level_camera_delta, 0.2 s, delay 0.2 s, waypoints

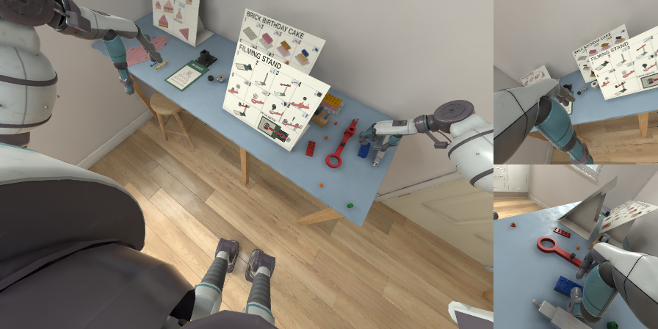R 547 640 376, -4 100 -8, -85 1 52, 11, tips 24 36 133, 26 81 136, 9 54 93. L -306 332 448, 0 100 0, -31 0 -95, 119, tips 21 14 152, 30 -130 154, 6 -130 154. Base. Camera 679, 0 91 41, 100 0 0

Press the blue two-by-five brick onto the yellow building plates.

R498519503500496499501t500500500i500500500m500500499 L500500500 B500500500
